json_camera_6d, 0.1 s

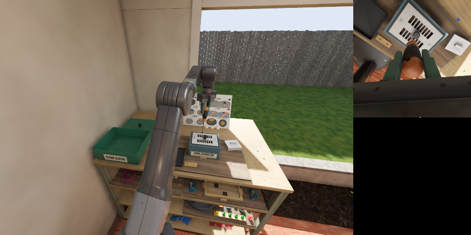R 172 -41 826, 0 85 53, 82 -30 49, 33. Camera 1577, 0 -86 -52
{"arm": {"position": [0.172, -0.041, 0.826], "rotation": [-0.575, -0.434, 0.693, 0.818, -0.303, 0.489], "gripper": 0.033}}

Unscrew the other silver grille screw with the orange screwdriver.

{"arm": {"position": [0.185, -0.043, 0.822], "rotation": [-0.089, -0.529, 0.844, 0.996, -0.044, 0.077], "gripper": 0.023}}
